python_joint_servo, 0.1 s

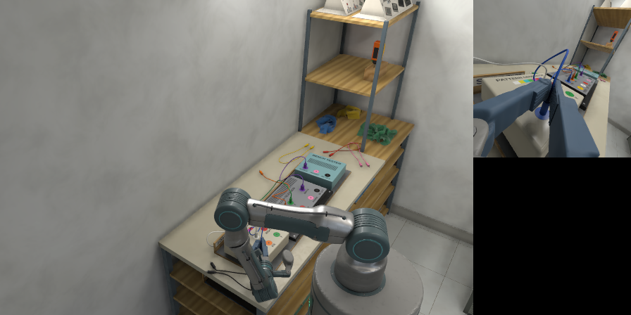R joints -6 79 124 -102 91 22, 406 -202 127, 31 -95 -6, -95 -31 1, 4. Torso joints 337. Base. Camera 125 947 1325, 26 -79 -55, -95 -30 -2
arm.servo_j([-0.112, 1.376, 2.159, -1.777, 1.596, 0.379])
arm.gripper.move(0.004)
torso.move(0.337)
base.move(0.000, 0.000, 0.000)

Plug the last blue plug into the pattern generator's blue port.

arm.servo_j([-0.109, 1.379, 2.155, -1.778, 1.600, 0.380])
arm.gripper.move(0.000)
